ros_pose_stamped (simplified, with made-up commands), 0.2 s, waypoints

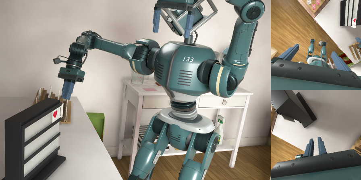R 456 -316 217, 38 14 -92, 6 -99 -13, 15. L 399 121 556, 0 0 -100, 0 -100 0, 110. Base. Camera 1288 646 637, -78 -56 -28, -61 79 11
right_pose: {position: {x: 0.4557, y: -0.3157, z: 0.2171}, orientation: {x: -0.979, y: -0.015, z: -0.194, w: 0.067}}
right_gripper: {position: 0.0150}
left_pose: {position: {x: 0.3987, y: 0.1205, z: 0.5560}, orientation: {x: 1.000, y: 0.000, z: 0.000, w: 0.001}}
left_gripper: {position: 0.1100}
base: {forward: 0.0000, left: 0.0000, turn_left: 0.000}

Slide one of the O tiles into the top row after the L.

right_pose: {position: {x: 0.4229, y: -0.3635, z: 0.2067}, orientation: {x: -0.973, y: 0.179, z: -0.131, w: 0.061}}
right_gripper: {position: 0.0156}
left_pose: {position: {x: 0.3987, y: 0.1207, z: 0.5561}, orientation: {x: 1.000, y: 0.000, z: 0.000, w: 0.000}}
base: {forward: -0.0001, left: -0.0001, turn_left: 0.000}
